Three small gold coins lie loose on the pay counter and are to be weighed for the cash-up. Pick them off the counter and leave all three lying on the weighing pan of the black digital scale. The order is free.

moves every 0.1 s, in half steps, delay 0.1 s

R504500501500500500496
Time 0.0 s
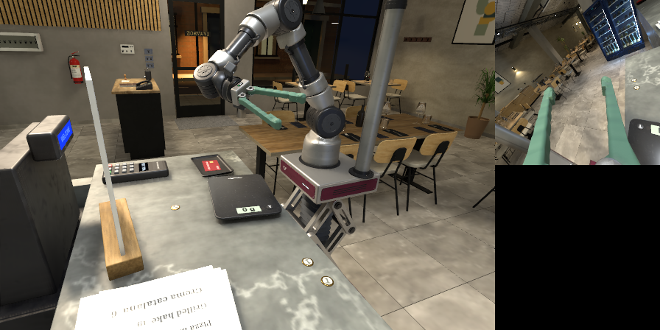C524 R531535413580516442441539429096e534478504

R506502491502502502500
R513510474505504507490
R519518453510508512500
R523526437515512515491
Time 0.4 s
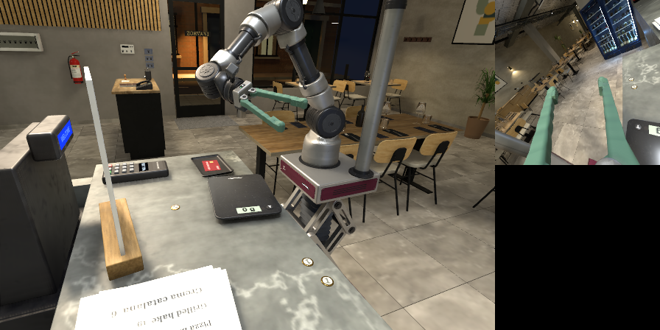C524 R532537409578520441438539432084e534478503

R524532431518514520500
R523536433520516522490
R523536435520518524500
R522536439522520525491
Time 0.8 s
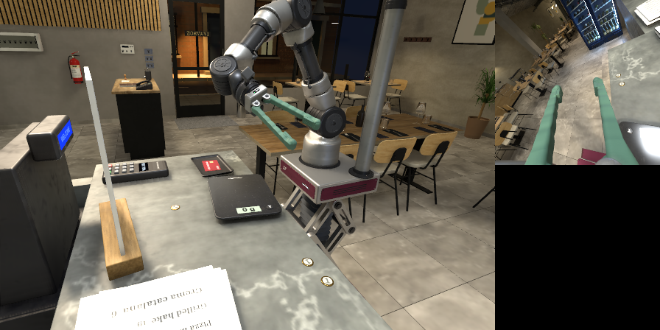C524 R536545394568539438427538444065e540476497

R522538441522520525500
R521536443522518525490
R519540445521518527500
R519540447521518527491
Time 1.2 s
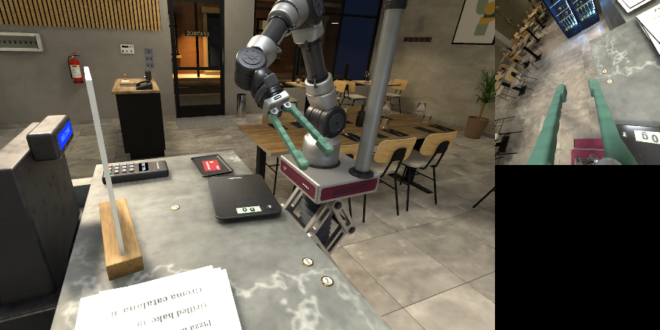C524 R540554381551560439414532460046e548474491

R520542449522518525500
R521544447522518525490
R519548445522518525500
R519552445520518524491
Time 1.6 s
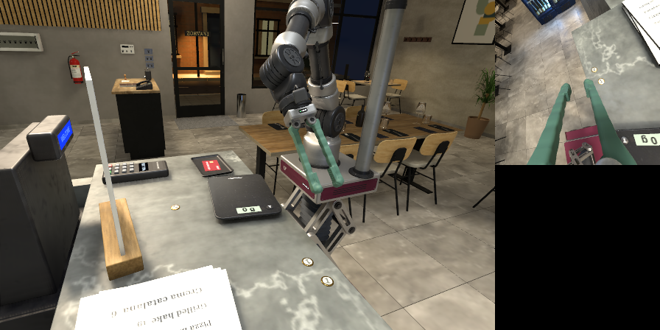C524 R544563369532577445405522475028e555474482

R521560443519518526500
R520568441519518526500
R517566446517514520500
R510558459508508512500
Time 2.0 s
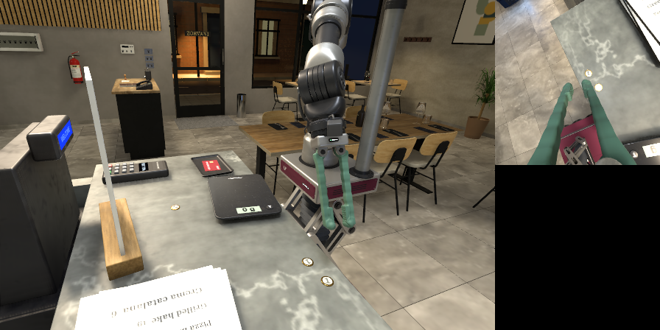C524 R548577356512588455401508489019e564480466

R503542476503504507500
R498526489
R501512496
R502504500
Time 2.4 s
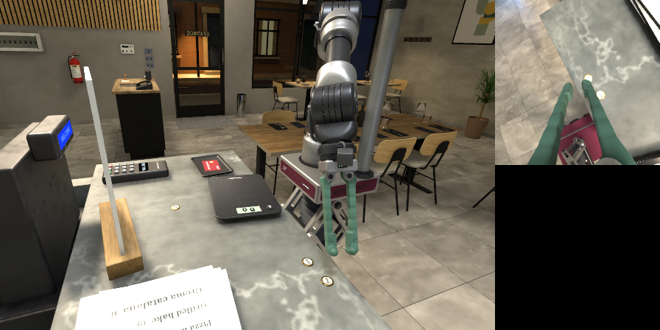C524 R548585351507590457400504492019e567486456

hold
hold
hold
hold
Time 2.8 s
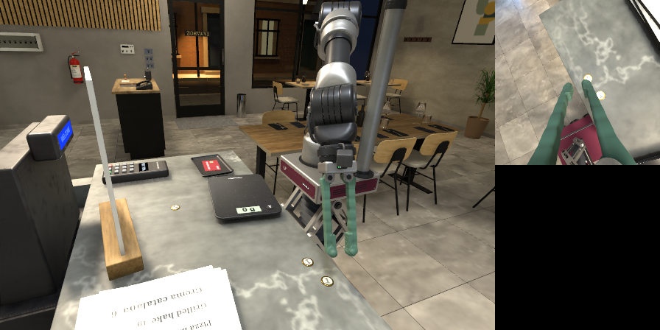C524 R548585351507590457400504492019e567486456

R504498501
R506498501
hold
hold
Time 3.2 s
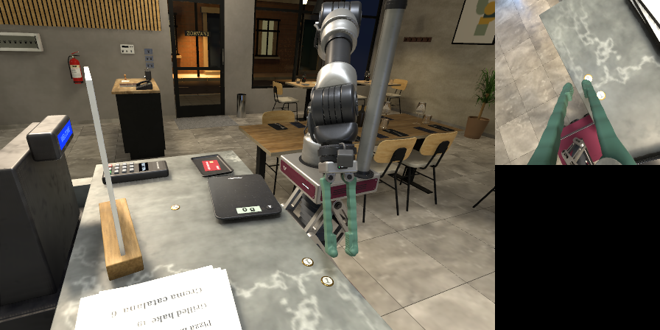C524 R548585351507590457400504492019e567486456

R504500503
R497514504
R491526504
R489524502
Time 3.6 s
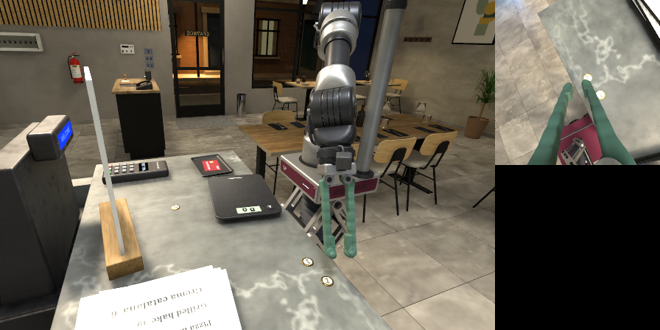C524 R547587352507590457400504492019e566486456

R494514499
R500504498
hold
hold
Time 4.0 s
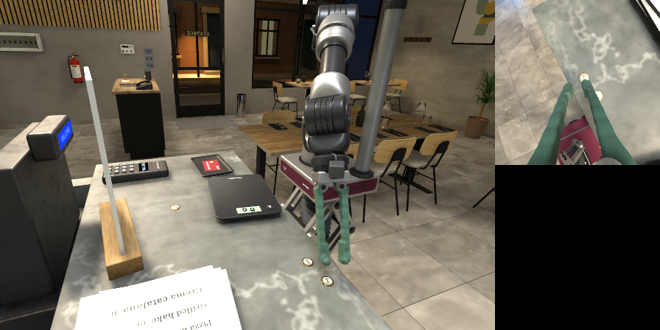C524 R545590351507590457400504492019e564487454

hold
R497506473
R491514451
R493520464
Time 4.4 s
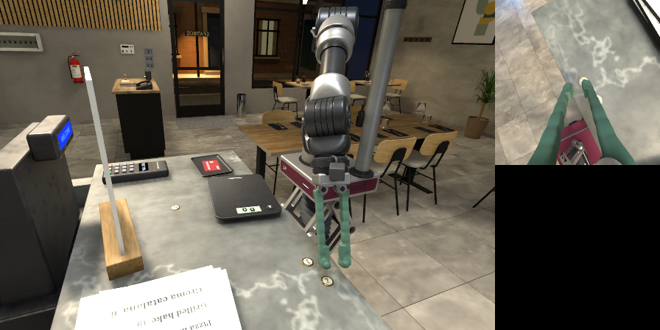C524 R545591347507590457400504492019e564489452

R498516489
R501512504
R504510503
R502508498
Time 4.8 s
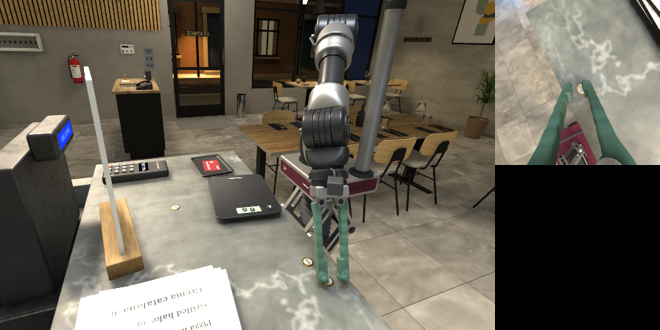C524 R543594345507590457400504492019e563493448

hold
hold
R494508501
R482510500
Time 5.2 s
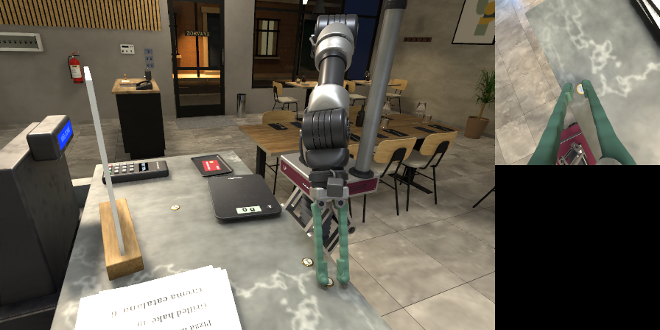C524 R543595344507590456400504492018e563493448

R471512500
R467512500
R474508499
R478508500500500500483
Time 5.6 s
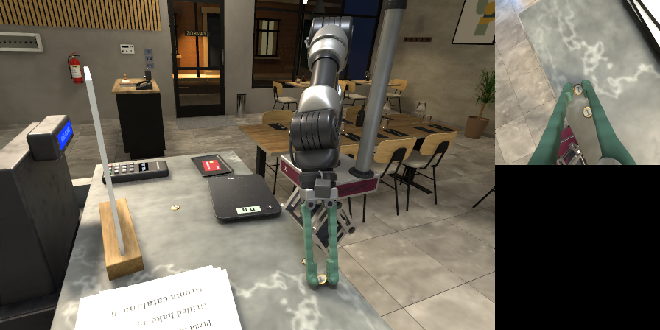C524 R538595344507590457400504492017e560495447

hold
hold
hold
R506504501
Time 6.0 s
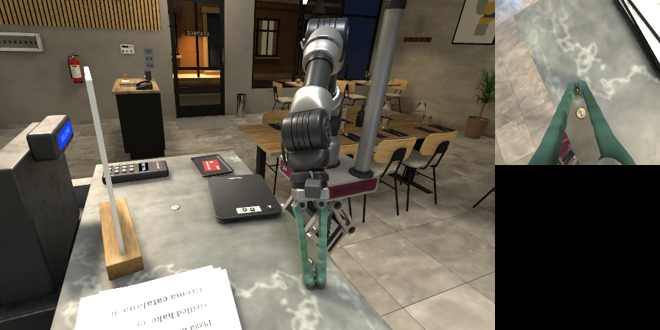C524 R535595344508590456400505492001e558496447

R506494501502500500500
R506480501
R506456499
R504446501e478508500
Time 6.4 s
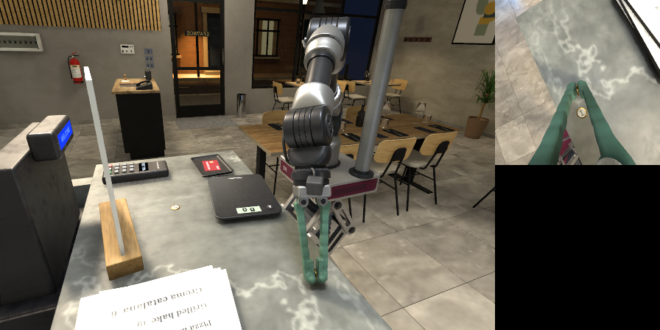C524 R535593343507590457400505492001e559495448

R502462502
hold
R504500501
hold
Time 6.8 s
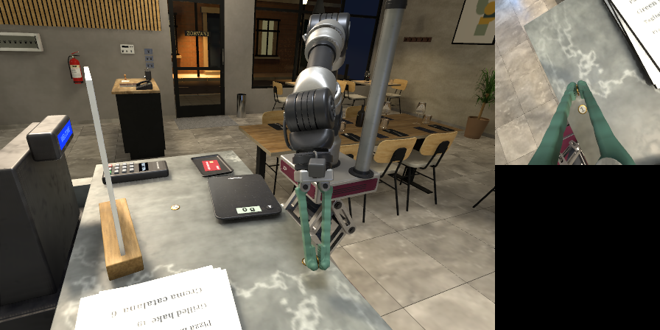C524 R535586344507590457400504492001e559493450

R503498505
R491490523501500504500
R477484544501498506500
R464480568502498509500
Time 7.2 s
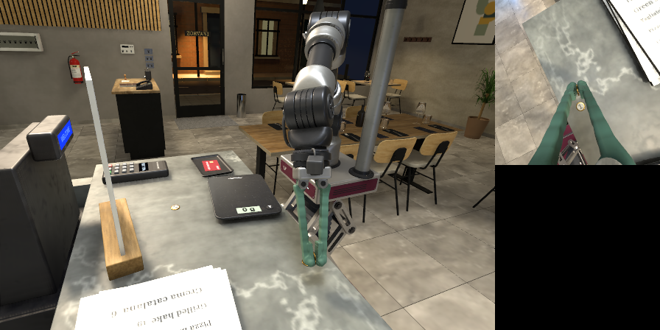C524 R533585347506590457400503492001e559491451

R455482585506498513500
R449484592507496516500
R449488594507496518500
R447492595506496520500
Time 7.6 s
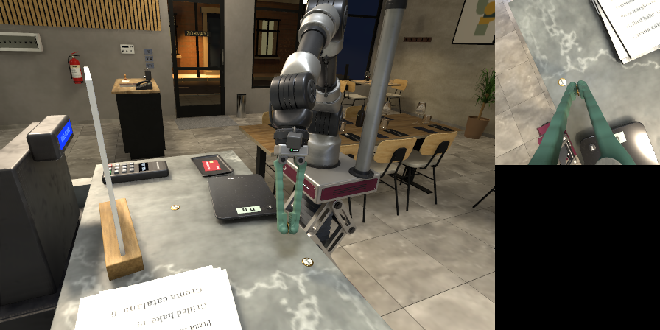C524 R523582365498591459401493490001e560483463

R447494594508496520500
R449498592508496520500
R449500592506496520500
R447502594507496518500
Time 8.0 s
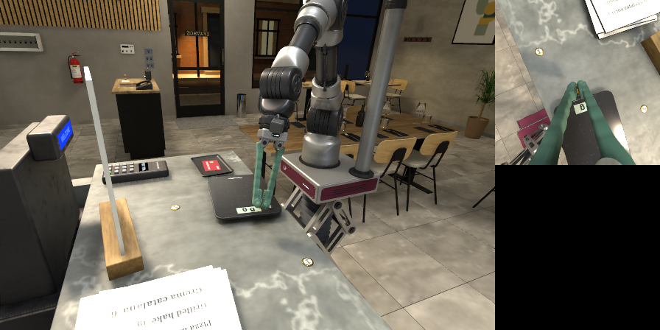C524 R510582386485592463403479486000e562475475

R447504594507496516500
R449510592507498516500
R452514590506498513500
R461520576502498509500
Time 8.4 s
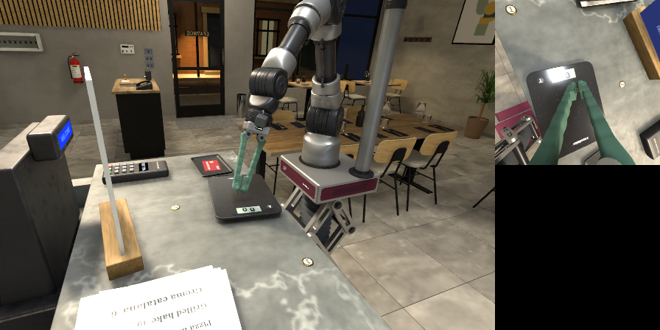C524 R498584406476591466407468482000e563471484

R468524559
R483524535
R495518515502500500500
R501508504
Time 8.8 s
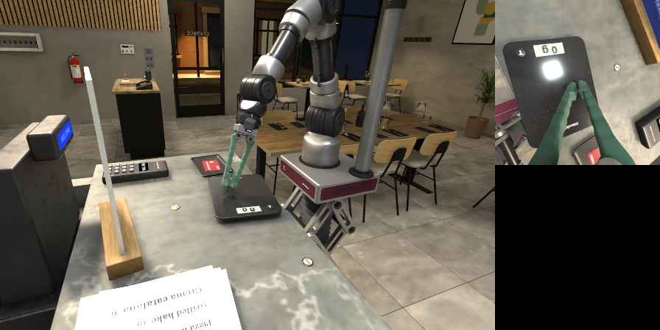C524 R491589417474590466408466482001e559471489

hold
R504498501
hold
R504498499500500500510
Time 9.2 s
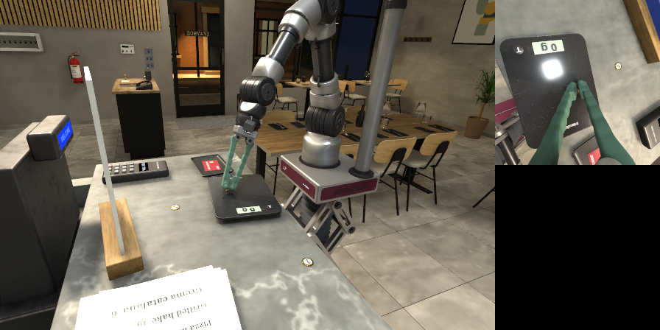C524 R491590417473590466408466481001e558471488

R504498499500500500507
hold
hold
R506498501
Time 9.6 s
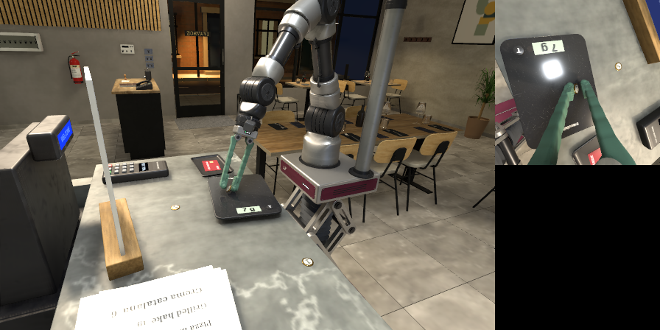C524 R491590417474590466408466481013e558471488

R514496503
R522494504500500502505
R526490505
R526484501
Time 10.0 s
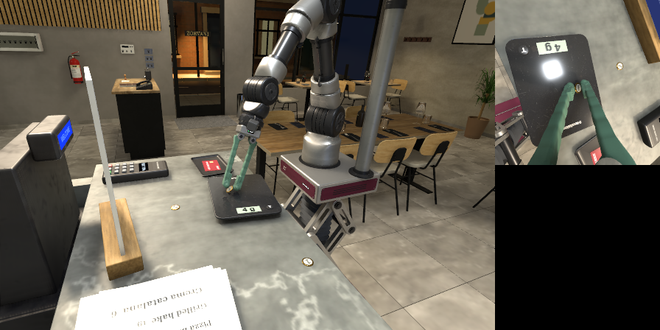C524 R494589418473590466408465481013e560471489

R531474488501502496500
R543466470500504492500
R558470446496506487500e483512474
R572478426495506483500
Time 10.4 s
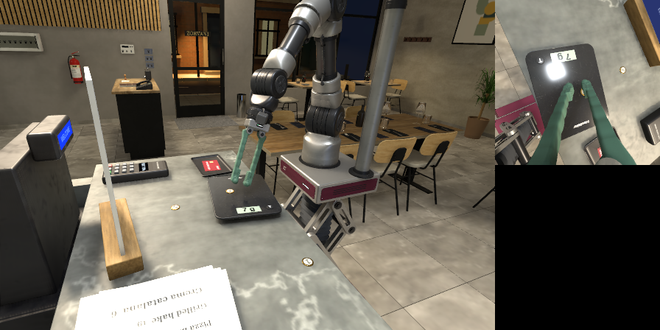C524 R501584414476591466406469484018e565469491

R575488419494508478500
R578494413494508476500
R576498413494508476500
R574502413492508476500
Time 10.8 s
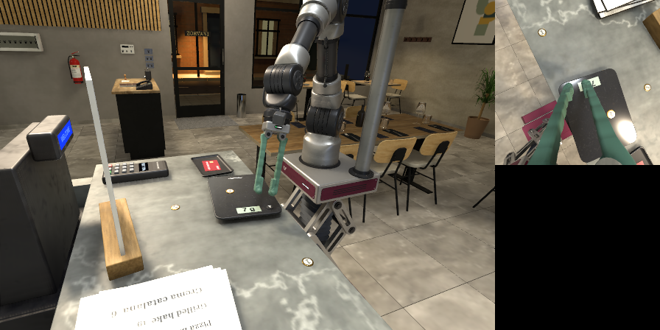C524 R517581395489592463402484490018e565471485

R574506413492508478500
R572508412492508480500
R568516412493506484500
R562524414496504489500
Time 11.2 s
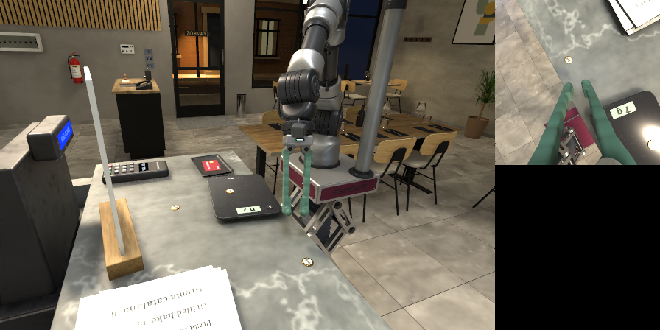C524 R532583376501591459400500497018e564475474

R544532433497502493500
R520532459
R504524480
R497516493
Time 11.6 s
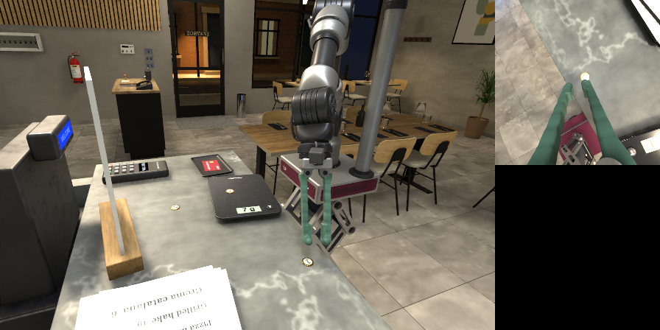C524 R540590363505591458400504498018e564482462

R498508498
hold
hold
hold
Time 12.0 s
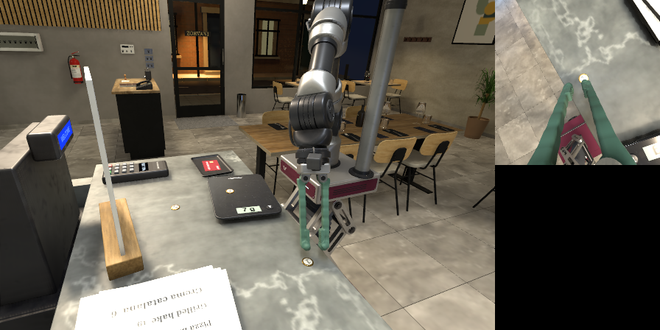C524 R539591362505591458400504498018e563483460

hold
R496508477
R492514460
R494516470
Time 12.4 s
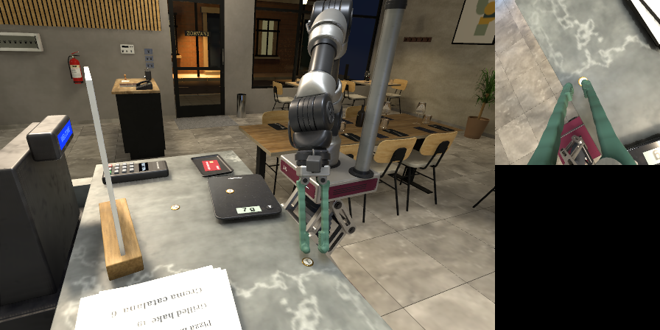C524 R538592359505591458400504498018e562485459

R498512491
R499506504
R498506502
R492508498
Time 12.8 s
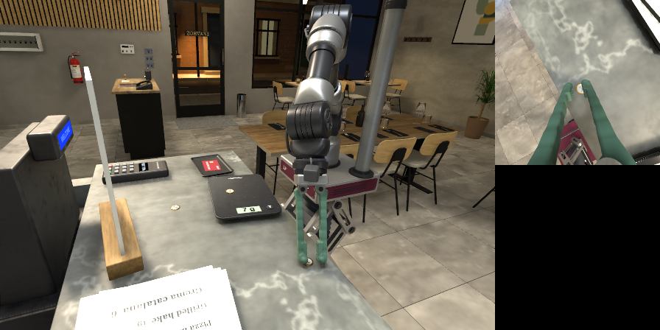C524 R536595357505590458400504498018e561488455

R484510501
R473510501
R469510502
R473510501e450532484
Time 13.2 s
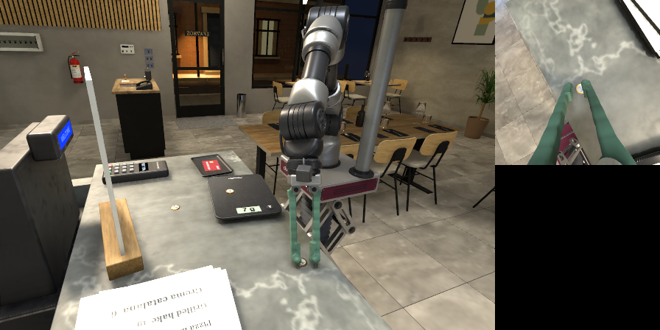C524 R532595356504590457400504498017e559488455

R484508499500500500482
R490508500
hold
hold
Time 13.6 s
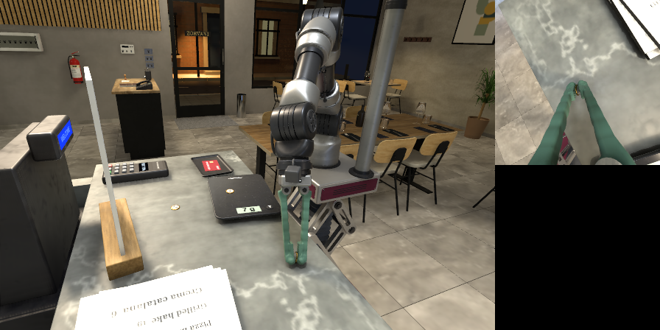C524 R528595356504590457400504498002e556489455

R506504501
R506494501
R506480501
R506456499
